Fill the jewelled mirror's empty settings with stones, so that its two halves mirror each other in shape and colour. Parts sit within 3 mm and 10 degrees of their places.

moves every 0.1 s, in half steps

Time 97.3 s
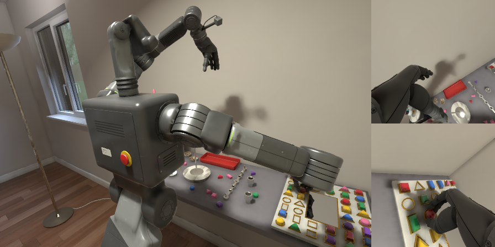C516 R619644435500600500599500512018t515530624i524562626m506563625r490543556l478541551e576569359 L528504476500600500443500418096t515512623i521394624m504394625r487393622l472396602e446486487

Rt500499500i500501500m500501500
Rt500499500
R497498500t500499500i500502500m500502500
Rt500498500i500503500m500503500
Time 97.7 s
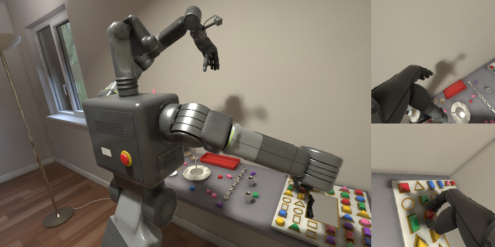C516 R619644434500600500599500512021t514527625i524564626m506564624r490543556l478541551e576569359 L528504476500600500443500418096t515512623i521394624m504394625r487393622l472396602e446486487

Rt501495500i500507500m500507501r500499501l500499501
R497494500t501492500i500511499m500513501r501497503
R496474499i500508499r500498506l500499504
R490454500t500497500m500503500
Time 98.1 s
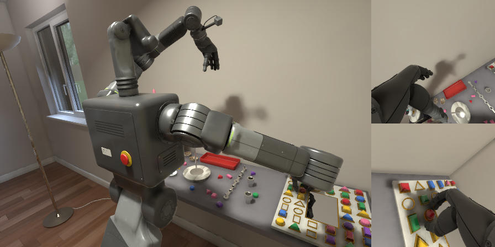C516 R619644435500600500599500512037t515521625i524572626m506574625r490540558l478540552e576568358 L528504476500600500443500418096t515512623i521394624m504394625r487393622l472396602e446486487

R473450500500502500500r500500503l501499506
R452462501500504500500r500500502
R423478502500506500500r500500502l501499504
R400488503500508500500r500500502
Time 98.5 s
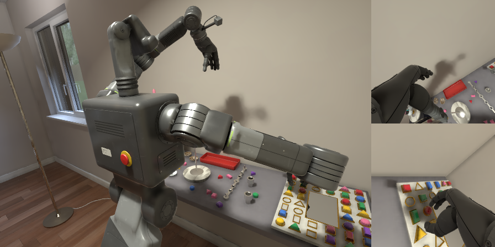C516 R613636435500600500600500510040t515520625i524575625m506575625r490540563l478539558e577566356 L528504476500600500443500418096t515512623i521394624m504394625r487393622l472396602e446486487

R386494502500508500500r500500502e496510505
R383496502500510500500r500500502
R382498504500510500500
R382502504499508502500
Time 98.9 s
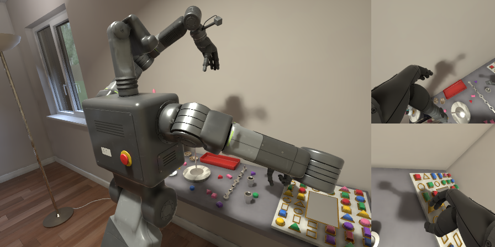C516 R589635435501600501600499503040t515520625i524575625m506574625r490540565l479539559e575570358 L528504476500600500443500418096t515512623i521394624m504394625r487393622l472396602e446486487

R388510503499508502500
R396520502499508502500
R422534501e483538530
R452538501500504500500e487528520
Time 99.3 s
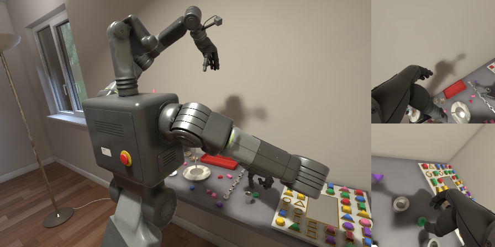C516 R569639436500600500600500498040t515520625i524575625m506574625r490540566l479539560e572578364 L528504476500600500443500418096t515512623i521394624m504394625r487393622l472396602e446486487

R480528500
hold
hold
R497496500
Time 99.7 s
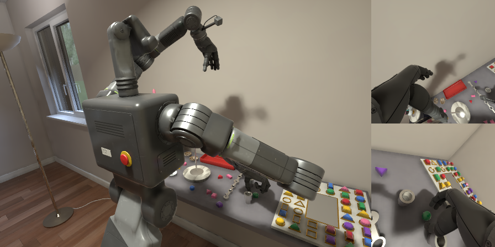C516 R567642436500600500600500497040t515520625i524575625m506574625r490540566l479539560e571580365 L528504476500600500443500418096t515512623i521394624m504394625r487393622l472396602e446486486

hold
R497502500500502500500t500505500i499495500m500495500
R497514500498504499500
R497524500t500505500m500495500
R497524500t500505500i500496500m500495500
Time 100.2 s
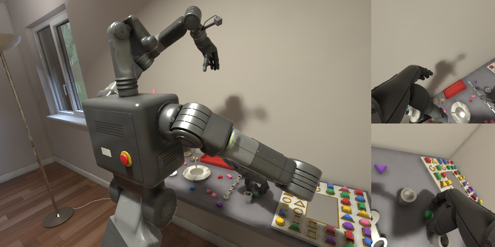C516 R567646436500600500600500495029t515525625i523570625m506569625r490540566l479539560e570581366 L528504476500600500443500418096t515512623i521394624m504394625r487393622l472396602e446486486

R498516499t500505500i500496500m500495500
Rt500505500i500496500m500495500
R497500500t500505500i500496500m500495500
Rt499500500i500496500m500495500
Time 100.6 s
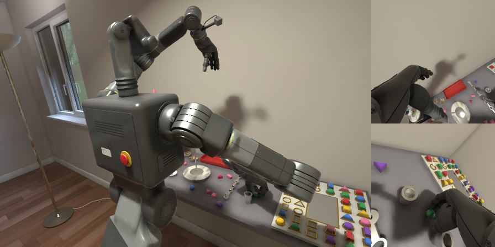C516 R567647436500600500600500495020t515529625i524565625m506564626r490540566l479539560e570582366 L528504476500600500443500418096t515512623i521394624m504394625r487393622l472396602e446486486

Rt500502499i500499500m500499499
Rt500508497i500498499m500498498r500500499l500500499
Rt501515496i499497499m500496498r500500497l501500497
Rt501516496i499494498m500493498
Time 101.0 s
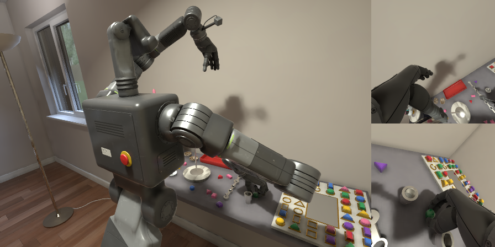C516 R567647436500600500600500495018t515531624i523565625m506564625r490540564l479539558e570582366 L528504476500600500443500418096t515512623i521394624m504394625r487393622l472396602e446486486

R500484500t501514496r500500497l501501497
R503462500i499493498m500492497r500500497l501500497
R520448500500498500500l500500498
R543450500500496500500t501513496r500500497l500500498
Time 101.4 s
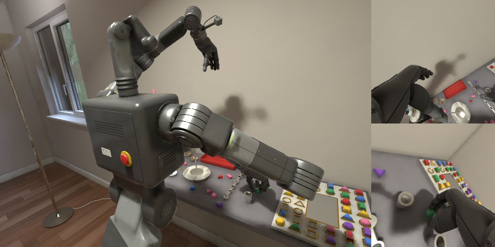C516 R569641436500600500600500496018t515531624i523565625m506564625r490540560l479539555e571580365 L528504476500600500443500418096t515512623i521394624m504394625r487393622l472396602e446486486

R573460500500494500500
R597470500500492500500m500493497r500501497l500501498e522450471
R612478501500490500500e520450473
R619482502501490498500
